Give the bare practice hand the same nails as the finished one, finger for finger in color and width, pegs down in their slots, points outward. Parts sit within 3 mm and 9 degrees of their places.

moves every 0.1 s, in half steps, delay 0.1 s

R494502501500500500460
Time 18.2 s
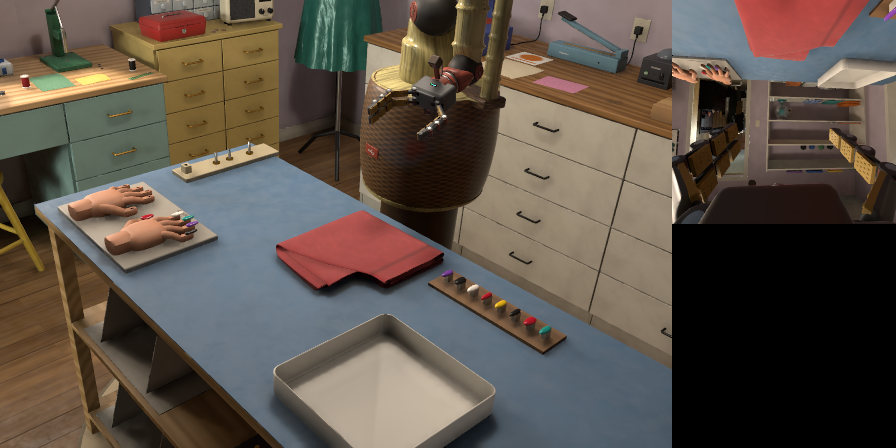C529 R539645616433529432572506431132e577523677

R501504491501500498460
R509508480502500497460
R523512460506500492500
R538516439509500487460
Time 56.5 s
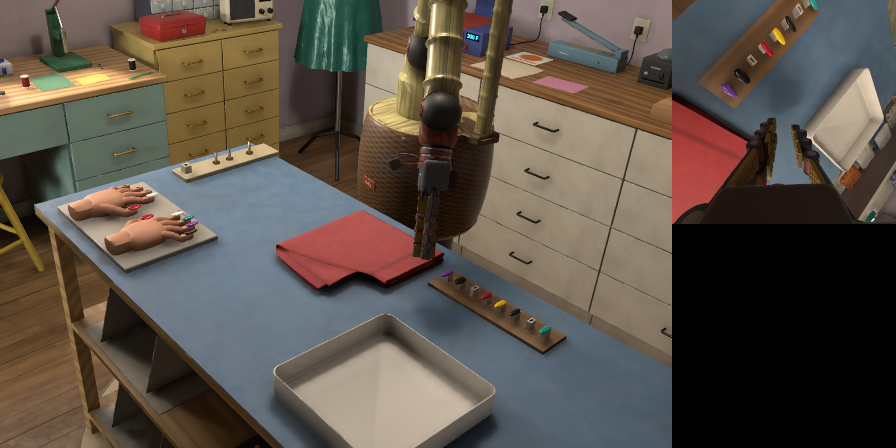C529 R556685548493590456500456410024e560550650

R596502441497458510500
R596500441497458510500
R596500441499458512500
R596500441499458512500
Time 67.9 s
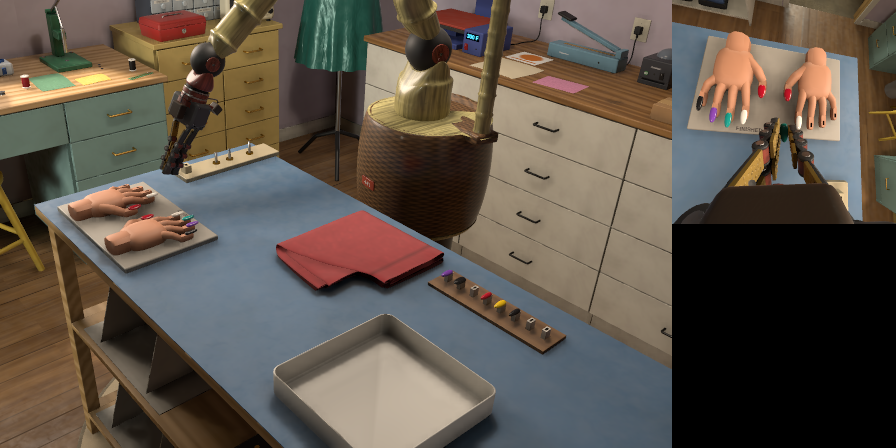C529 R402685643465592483428485568013e495559687

R493502503
hold
hold
hold
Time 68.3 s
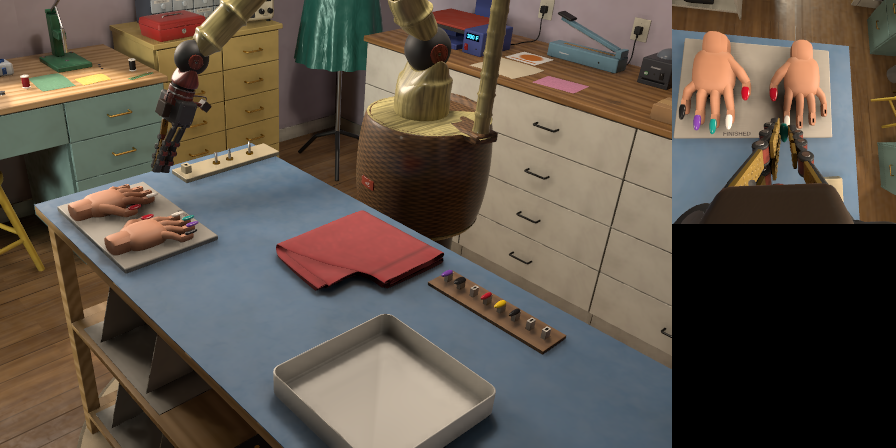C529 R398685646467593486432487572013e492561687

hold
R493508495
hold
hold
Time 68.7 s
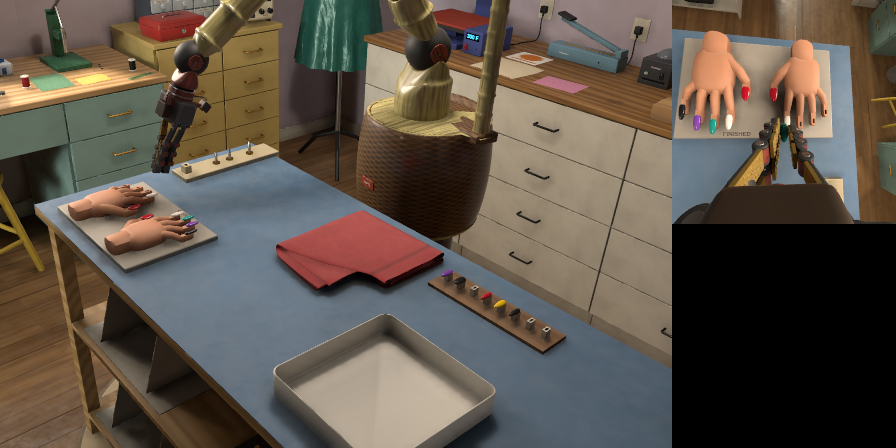C529 R398686645467593486431487572013e492562687

hold
hold
R468516517506506485500
R445530532512510469500
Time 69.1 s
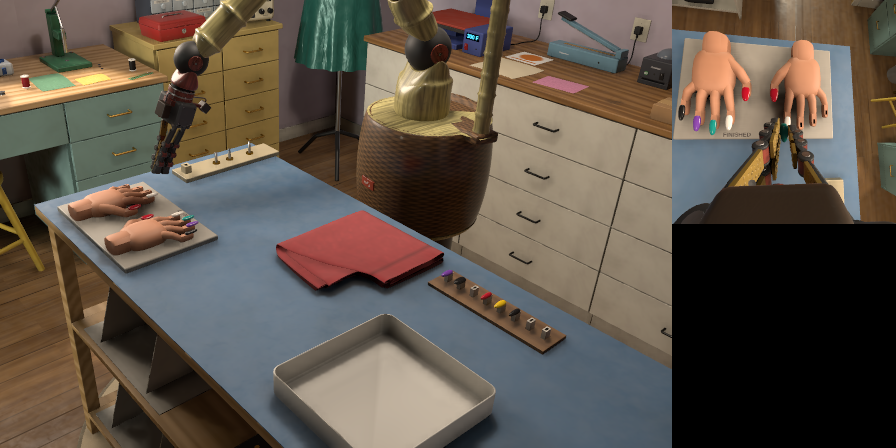C529 R398686646468594486431487572013e492562687

R437546536515510462500
R451554527514508466500
R471550516512504472500
R488542506508502479500
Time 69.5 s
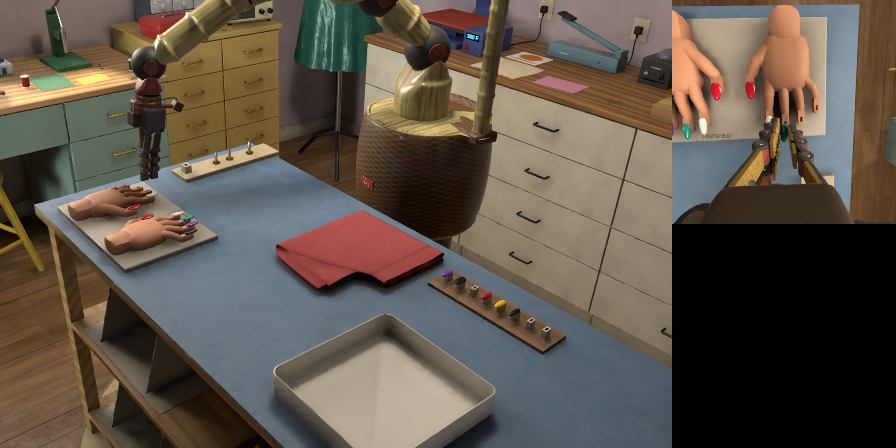C529 R387695652492600497434497575013e477579685

R496534502504500488500
R496526499
R497516498
hold
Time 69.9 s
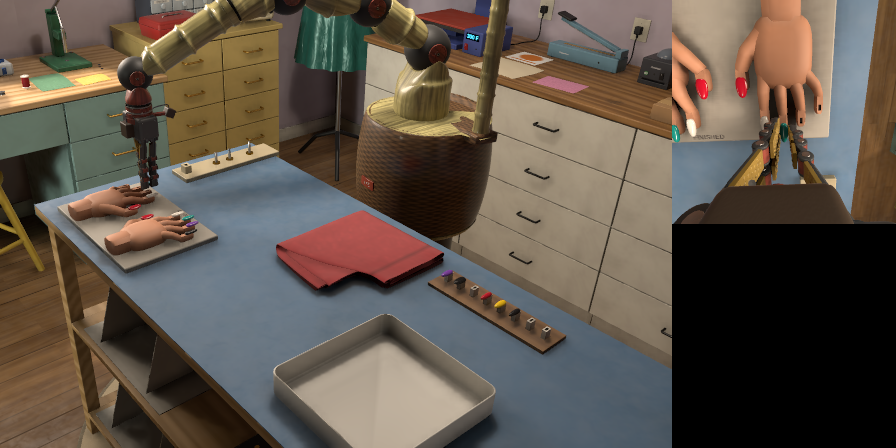C529 R387700653500600500434500575013e471589684

hold
hold
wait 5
R496506499501500498500
R496508499
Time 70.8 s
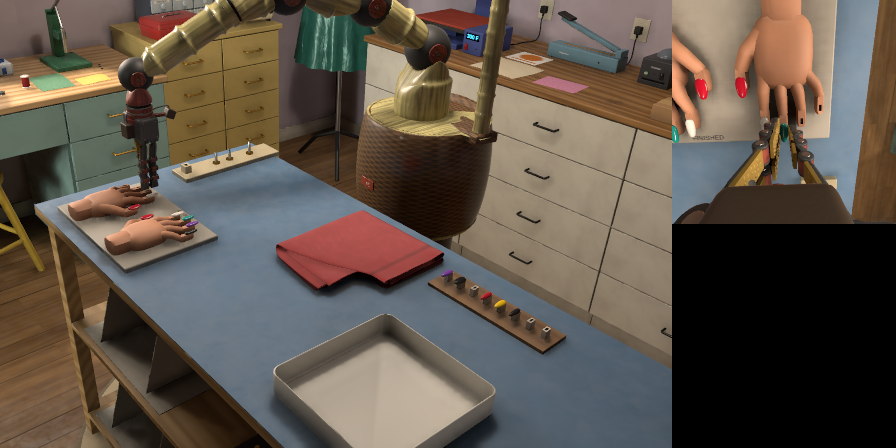C529 R387701653500600500434500575013e471590684

R496510499502500497500
R496512499
R497514498
R497512498
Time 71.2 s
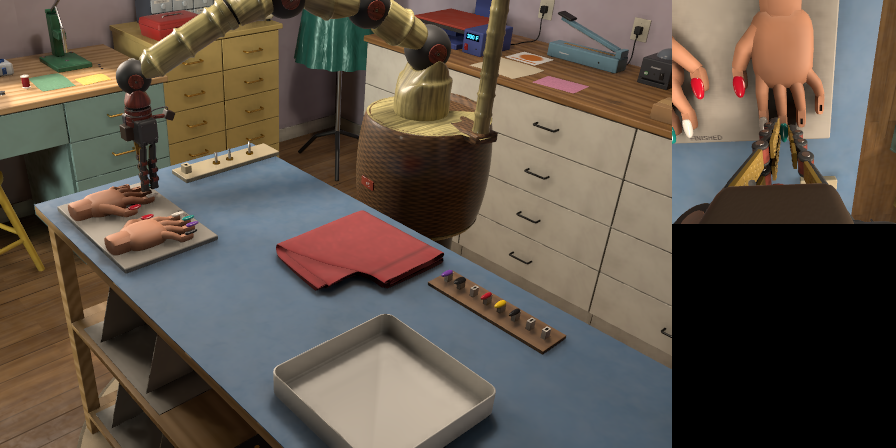C529 R387702653501600501434500575013e470592684

R497516498
R497518498
R497504498
hold
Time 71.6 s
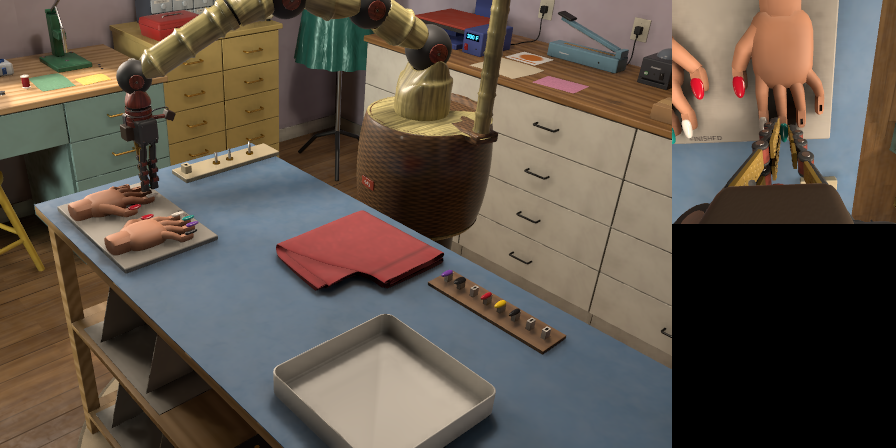C529 R387702653501600501434500575013e470592684

hold
hold
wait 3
R497502498
R497500498
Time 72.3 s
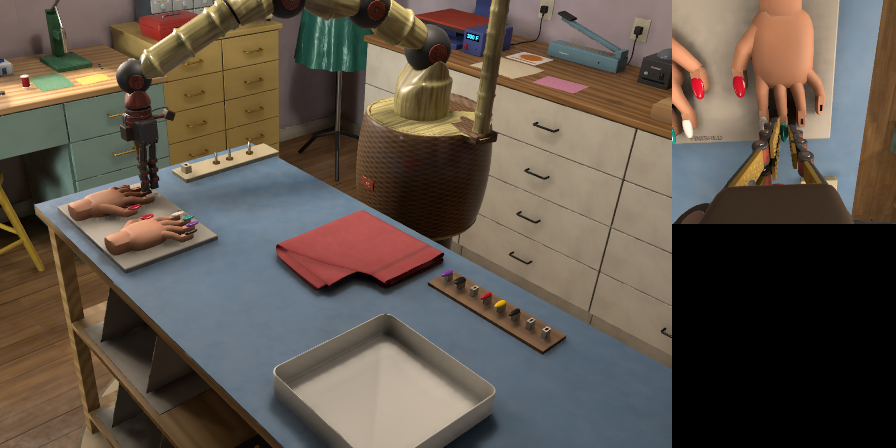C529 R387702653501600501434500575013e470591684

R497498498
R498500496499500502500
R498506496
R497510498
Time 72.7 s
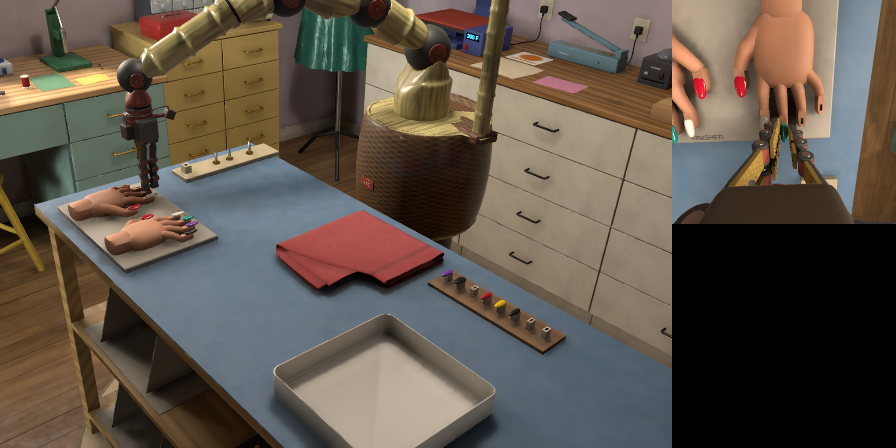C529 R387701653500600500434500575013e471590684

R497514498
R496514499
R497514498
R497510498
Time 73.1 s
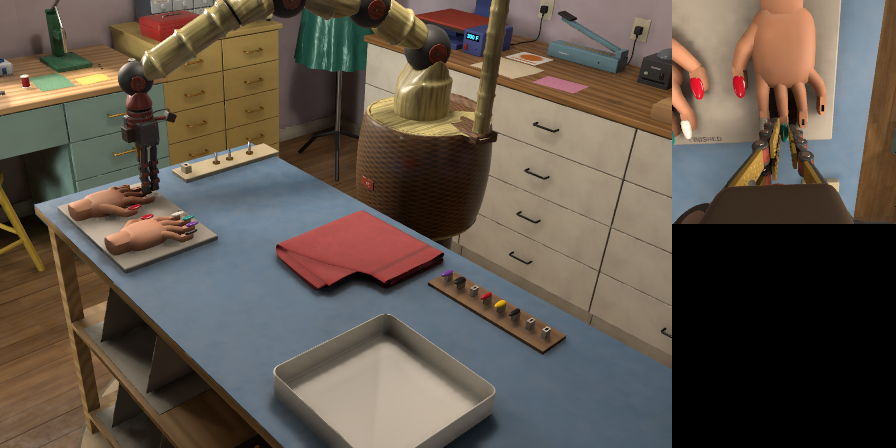C529 R387703653500600500434500575013e471591684

R497508498
hold
hold
R496504499498500499510
R496504499498500499507
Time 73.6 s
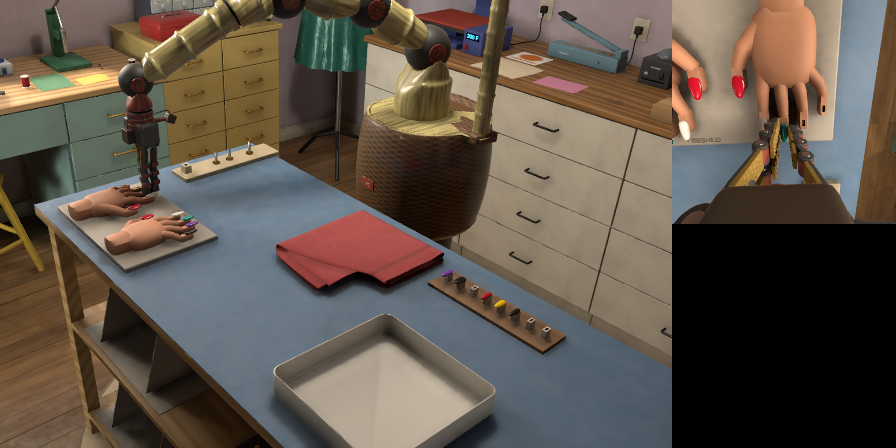C529 R387704653500600500434500575013e471592684

hold
hold
R497502498
R497494498
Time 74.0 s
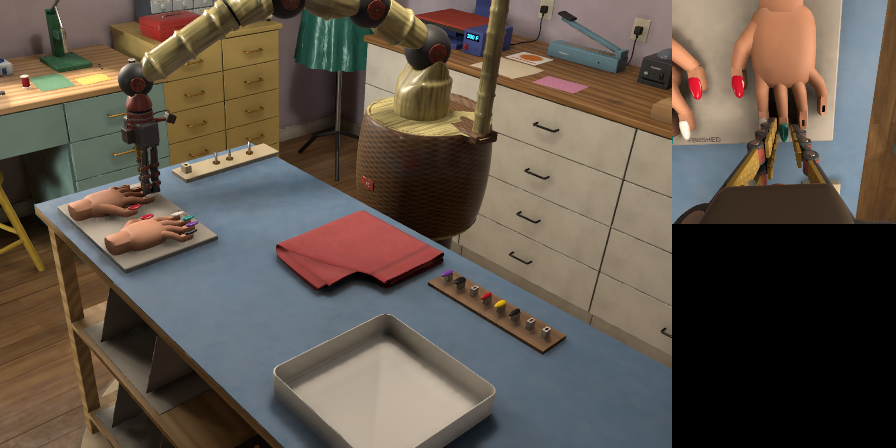C529 R387704653501600499434501575023e470592684

R497482498502500501500
R498466496499500509500
R500452493493498517504
R512442486489494526500
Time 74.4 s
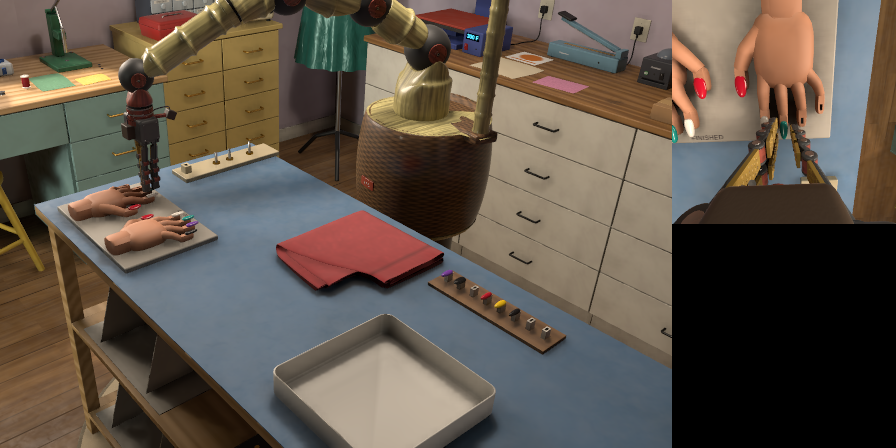C529 R387700653499600499434500575020e472588684

R528444481487490535500
R550454471488484538500
R567462461489476536500
R582474453496462534500
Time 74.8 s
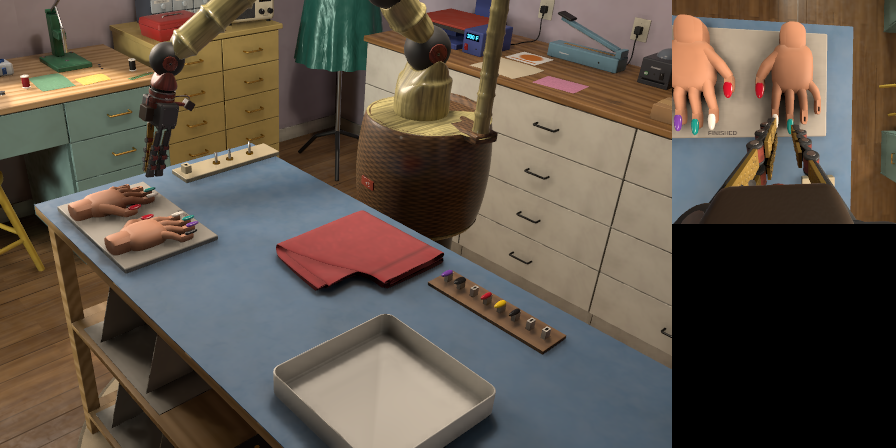C529 R393689650476597490430490571024e486567687

R596484448501452530500
R603496445508448520500
R604500446514448512500
R604504444517448507500
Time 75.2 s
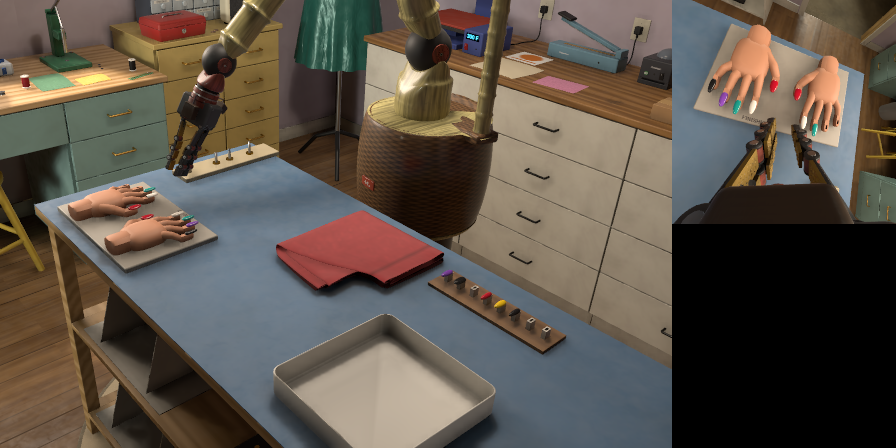C529 R413684640461590479416474547024e503554687

R605504445517446504500
R605504445517446504500
R604502446515446506500
R605504445515446506500
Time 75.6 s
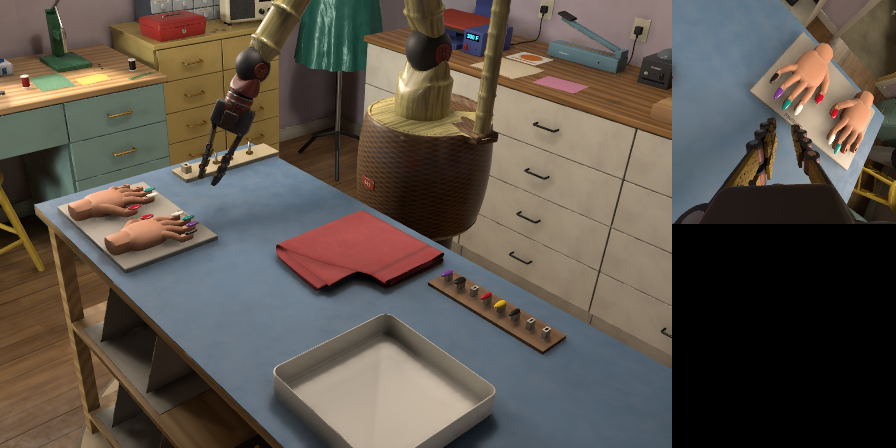C529 R435684629464590476407465510024e514548684

R604502446514446505500
R604504446513446506500
R604504446513446506500
R605504445513446506500
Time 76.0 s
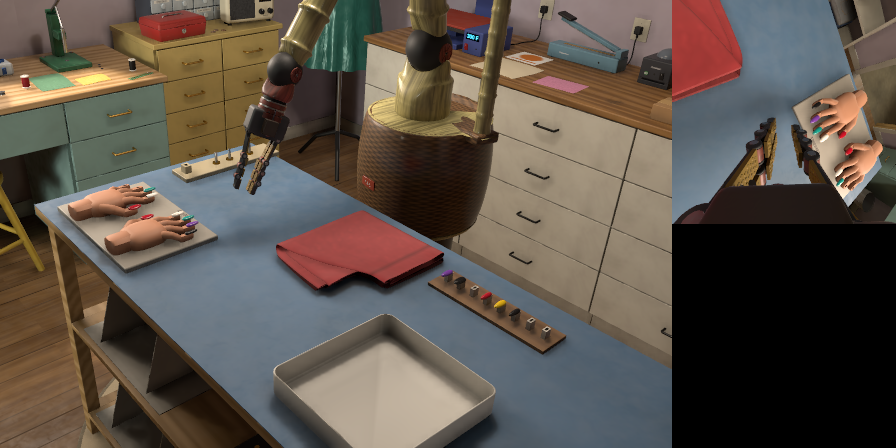C529 R457684618468591472413460471024e524545681

R604502444511446508500
R604502446510446507500
R604502446509446509500
R603502445509446509500
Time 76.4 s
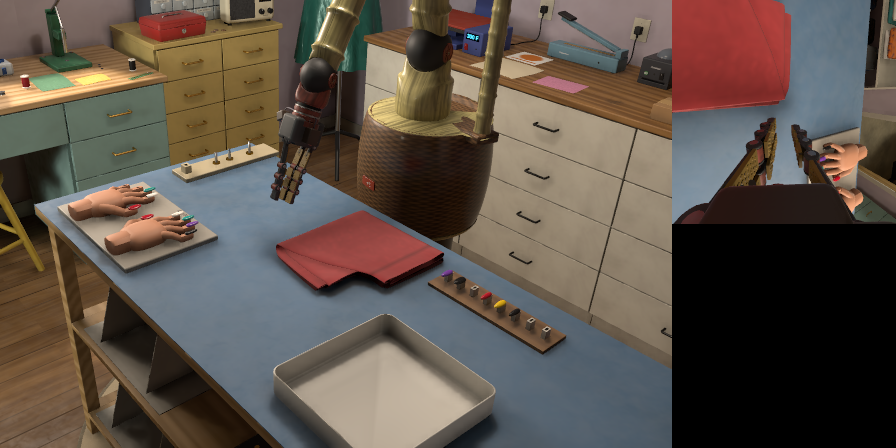C529 R480684607473591469433459438024e533542677

R604504446509446509500
R603500445509446509500
R603500445506444509500
R603500445506444509500
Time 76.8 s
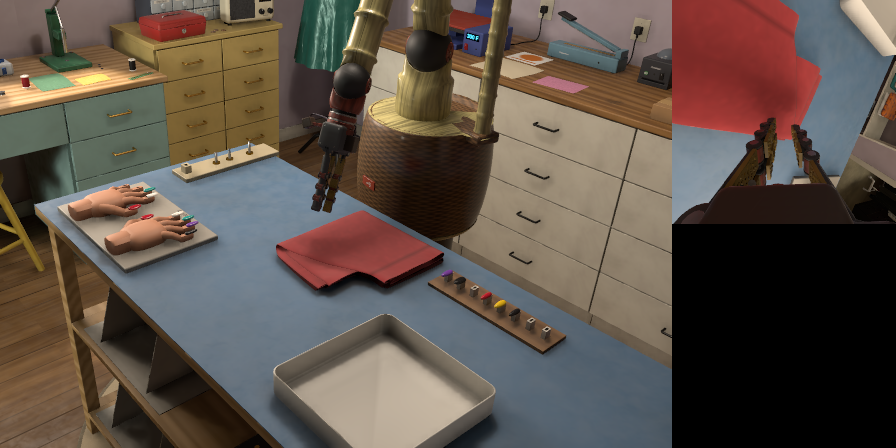C529 R502684596478591466465460415024e542541674

R601502447506446509500
R603502445505446511500
R603500445505444511500
R604498444503444510500
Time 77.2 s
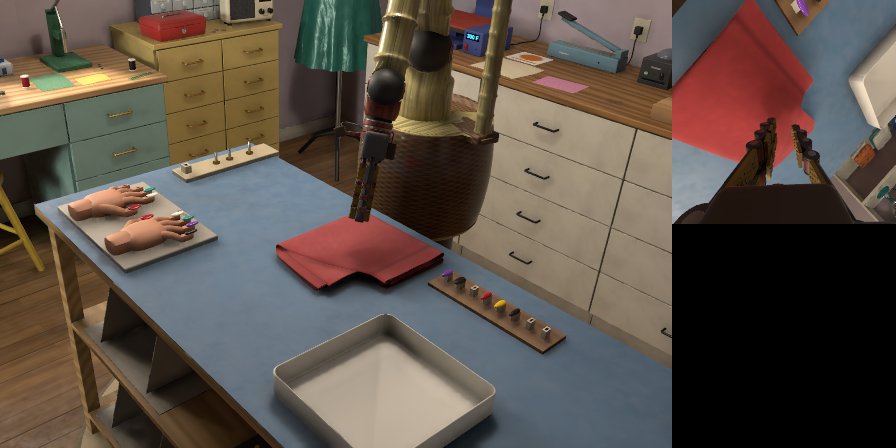C529 R524685586484591463503463407024e550541669

R604500444505446511500
R603506445511446508500
R601510447518446506500
R595518450528454502500
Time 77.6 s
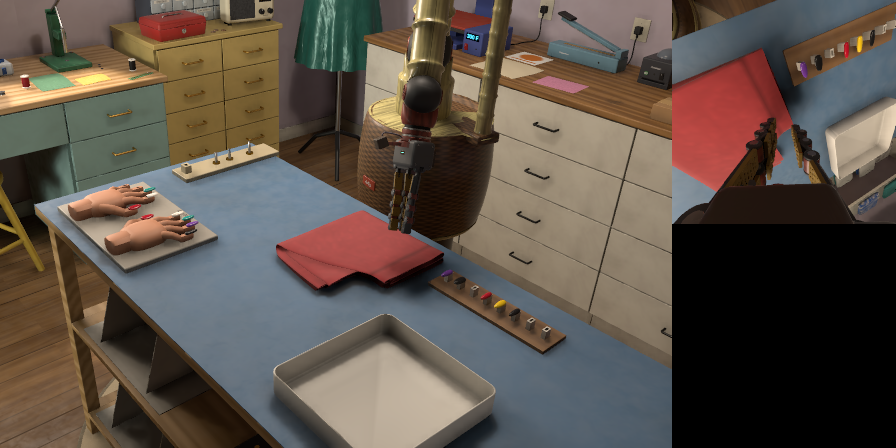C529 R547685575490592463541470414024e558542662

R585526457533466499500
R568536467536478498500
R550544474534486497500
R529546484528492498500
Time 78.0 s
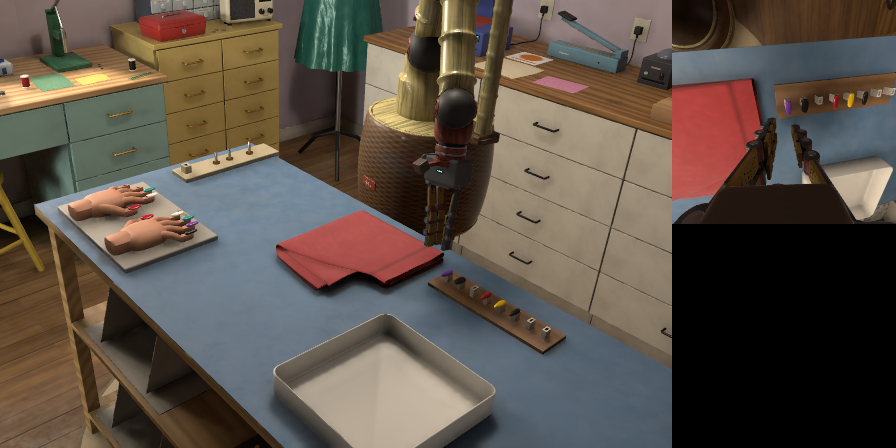C529 R565690566496598482562488423024e565549650

R513544492524496497500
R504534498
R500526500506500499500
hold
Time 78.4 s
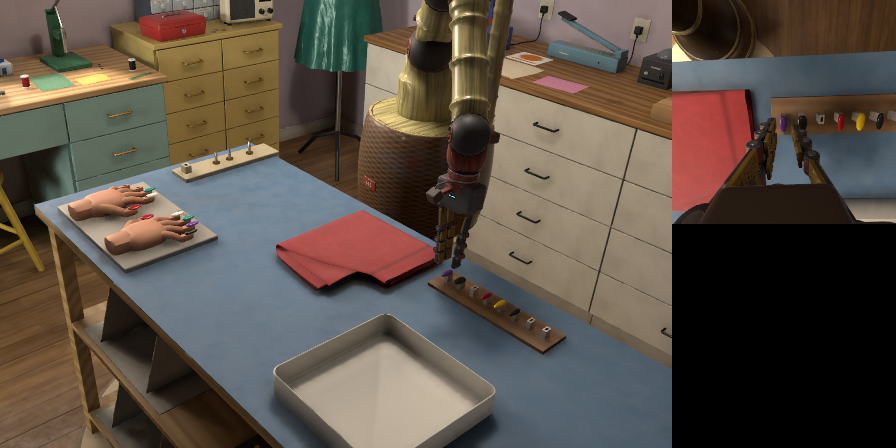C529 R570698564498600499565501424024e567559639

hold
hold
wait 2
R497500500
R499500502
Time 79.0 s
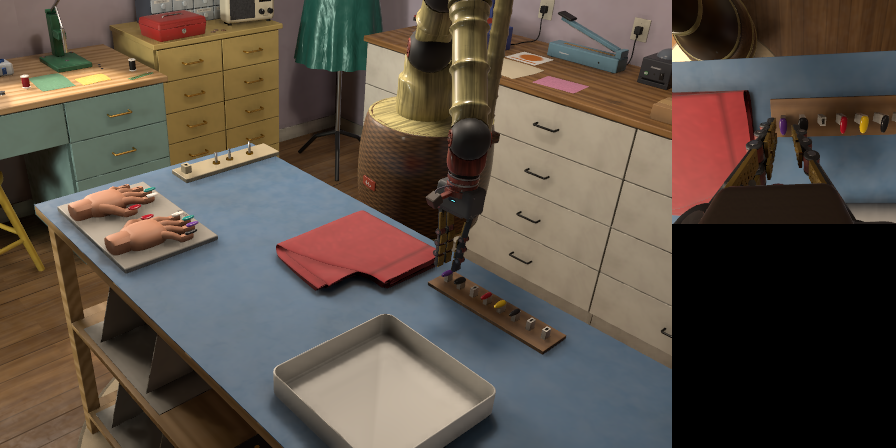C529 R570699564497600500565501424024e567560638

R499500502
hold
hold
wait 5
R497508500500500497500
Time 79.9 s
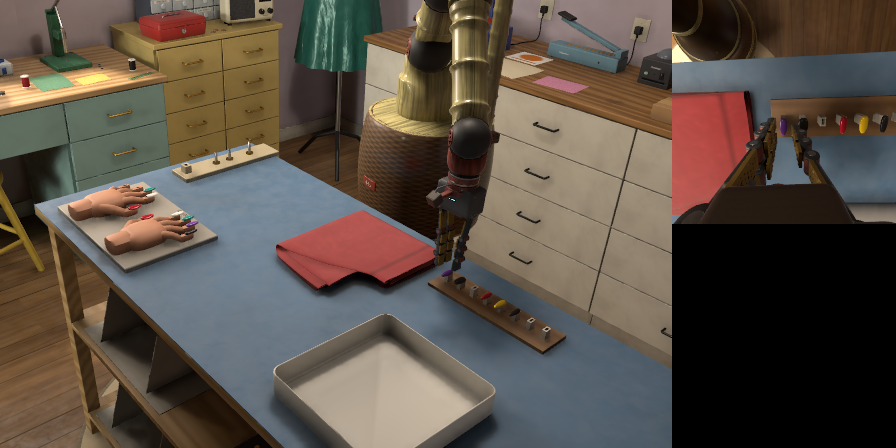C529 R570699564497600499565501424024e567559638

R497514500501502496500
R496520502
R496522502
R498520503501500498500
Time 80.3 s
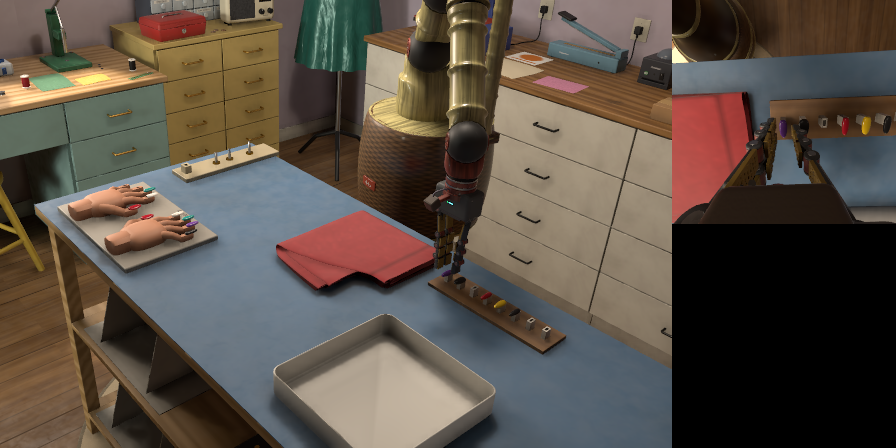C529 R570702565499600500565500424024e566561637

R499516502
R497510500
R497508500
hold
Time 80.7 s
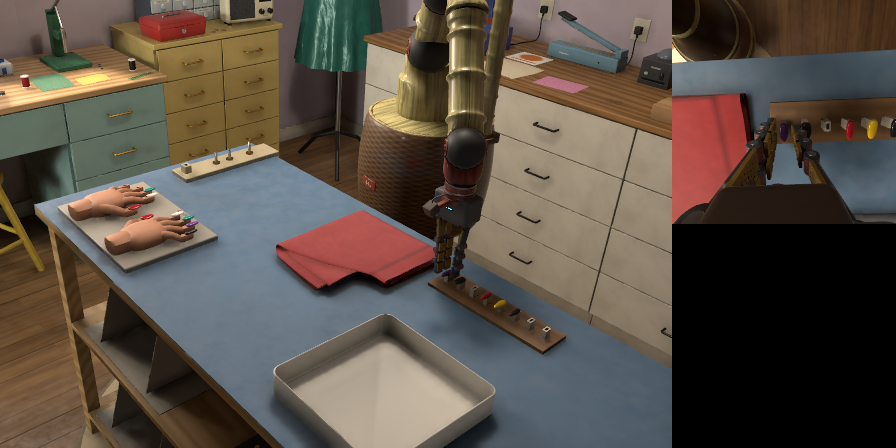C529 R570704565500600500565500424024e566562636

R498504499498500499485
hold
R496502499
hold
